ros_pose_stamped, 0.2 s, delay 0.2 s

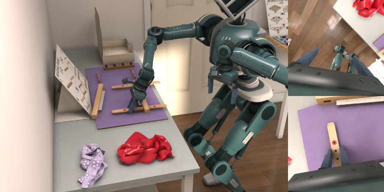R 589 -49 28, 42 -7 -90, -15 -99 1, 23. L 298 337 247, -1 0 -100, 34 -94 0, 110. Base. Camera 1022 1428 971, -28 -82 -49, -94 34 -2
right_pose: {position: {x: 0.5893, y: -0.0488, z: 0.0282}, orientation: {x: 0.973, y: -0.072, z: 0.218, w: 0.022}}
right_gripper: {position: 0.0228}
left_pose: {position: {x: 0.2980, y: 0.3367, z: 0.2468}, orientation: {x: -0.985, y: -0.175, z: 0.003, w: 0.001}}
left_gripper: {position: 0.1100}
base: {forward: 0.0000, left: 0.0000, turn_left: 0.000}

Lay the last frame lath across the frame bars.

right_pose: {position: {x: 0.5697, y: -0.0456, z: 0.0281}, orientation: {x: 0.973, y: -0.072, z: 0.218, w: 0.022}}
right_gripper: {position: 0.0129}
left_pose: {position: {x: 0.2980, y: 0.3369, z: 0.2466}, orientation: {x: -0.985, y: -0.175, z: 0.003, w: 0.001}}
base: {forward: -0.0003, left: -0.0001, turn_left: 0.000}
